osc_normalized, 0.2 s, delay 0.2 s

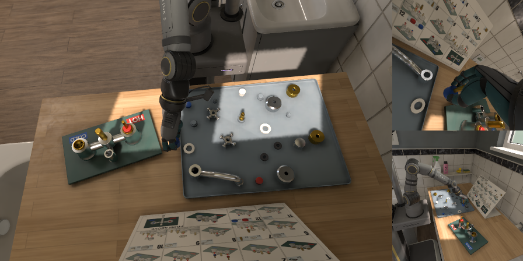R 484 -76 969, 0 0 -100, 91 -42 0, 19, tips 13 22 105, 20 54 105, 6 54 105. Base. Camera 747 -16 1600, -42 0 -91, 7 100 -3

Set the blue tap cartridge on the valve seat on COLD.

[-0.035, -0.282, 0.047, 0.000, -0.002, -0.120, 0.89, 0.000, 0.000, 0.000, 0.000, 0.000, 0.000, 0.000, 0.000, 0.000, 0.000, 0.000, 0.000]
